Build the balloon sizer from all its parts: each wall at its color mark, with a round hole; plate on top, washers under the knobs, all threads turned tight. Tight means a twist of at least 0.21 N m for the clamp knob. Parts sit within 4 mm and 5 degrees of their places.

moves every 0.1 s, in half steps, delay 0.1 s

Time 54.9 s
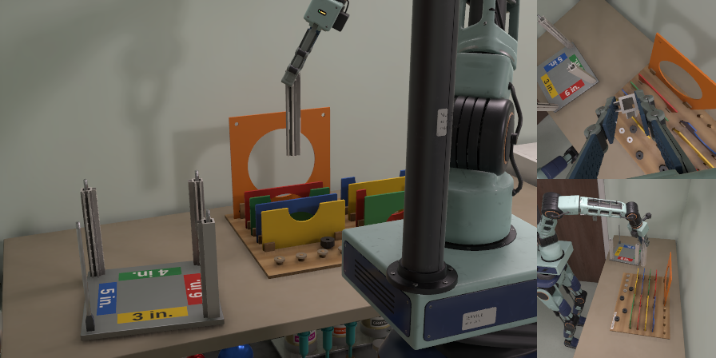C520 R507577625455589507514499599029e586504546

R426482403497442501500
R426484403497442501500
R424484402499442502500
R424486402499442502500
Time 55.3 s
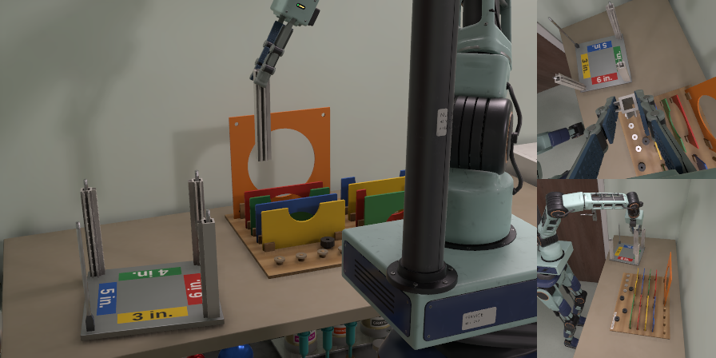C520 R491573604456589486471500596029e581505548

R426488403497442501500
R428492403498442499500e444526532
R427492405500442500500
R428494403499442502500
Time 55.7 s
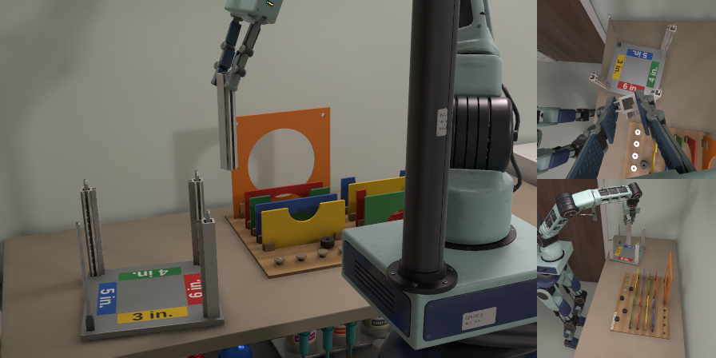C520 R474570582466588468433501574029e571508554

R428494406499444502500
R437496415499450502500
R448498429499458502500
R464500451499470502500
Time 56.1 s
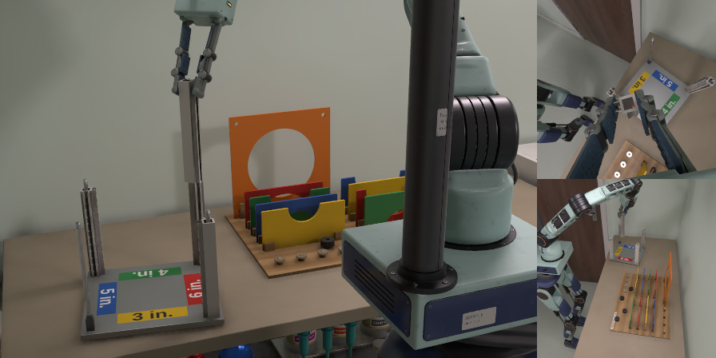C520 R459569562482588457408501540029e553514557

R476500468500482500500
R489500486500492500500
hold
hold
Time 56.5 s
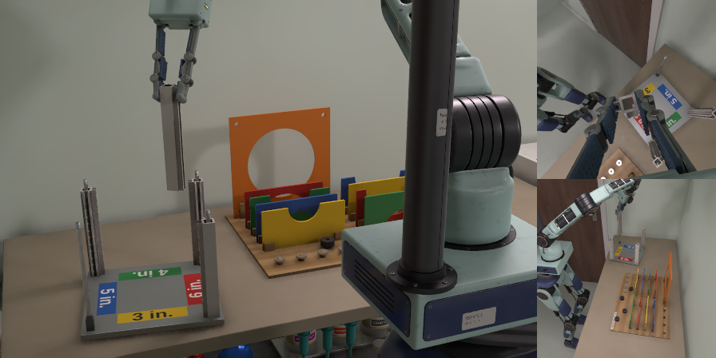C520 R453569555489588454403501525029e544516557

hold
B500505499
B500514499
B501521498
